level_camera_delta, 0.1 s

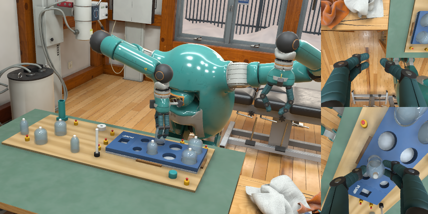R 35 605 1290, 1 100 -1, 25 -1 -97, 34, tips 0 -25 145, 12 26 146, -12 26 146. L 430 447 1192, 0 100 -1, -92 0 39, 24, tips 0 21 146, 12 -20 147, -12 -20 147. Base. Camera 690, 2 36 93, 100 -6 0

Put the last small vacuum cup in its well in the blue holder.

R498509501501500500485t500511497i500492498m500492498 L500500500500500500501t500500500i500500500m500500500 B500500500
